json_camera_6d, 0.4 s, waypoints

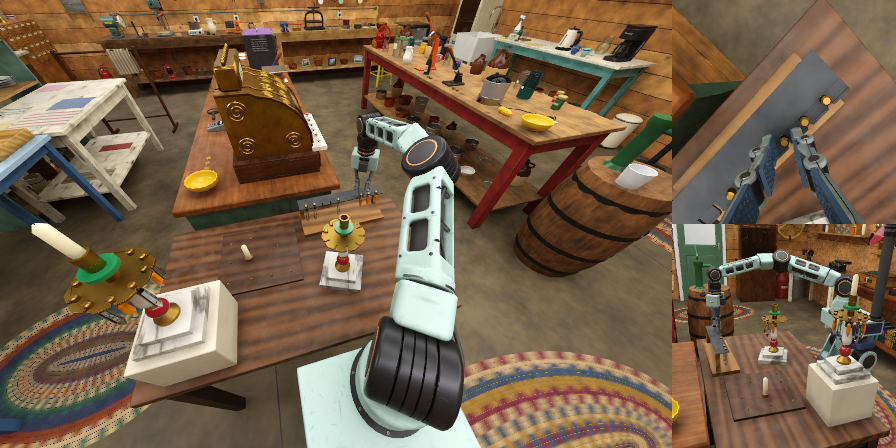R 107 -137 937, 0 67 74, 97 19 -17, 21. Base. Camera 1522, 0 -67 -74
{"arm": {"position": [0.107, -0.137, 0.937], "rotation": [0.250, -0.714, 0.654, 0.968, 0.187, -0.165], "gripper": 0.021}, "base": [0.000, 0.000, 0.000]}

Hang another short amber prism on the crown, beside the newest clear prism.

{"arm": {"position": [0.107, -0.137, 0.937], "rotation": [0.250, -0.714, 0.654, 0.968, 0.188, -0.165], "gripper": 0.007}, "base": [0.000, 0.000, 0.000]}
